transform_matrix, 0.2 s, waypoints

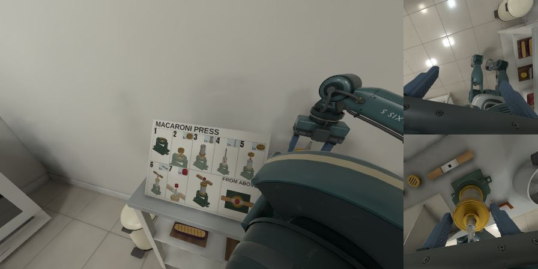R 95 -536 204, 0 1 -100, -96 -29 0, 69. L 323 263 416, 0 0 -100, 0 -100 0, 110. Base. Head -45 32. Camera 93 -63 490, 60 -60 -53, -71 -71 0
right matrix: 0.292 -0.956 -0.002 0.095 -0.956 -0.292 0.010 -0.536 -0.010 -0.001 -1.000 0.204; gripper: 0.069
left matrix: 1.000 0.000 0.000 0.323 0.000 -1.000 -0.001 0.263 0.000 0.001 -1.000 0.416; gripper: 0.110
base: 0.000 0.000 0.000
head: -0.785 0.559

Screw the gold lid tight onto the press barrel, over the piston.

right matrix: 0.675 -0.738 -0.006 0.095 -0.738 -0.675 0.008 -0.536 -0.010 -0.001 -1.000 0.205
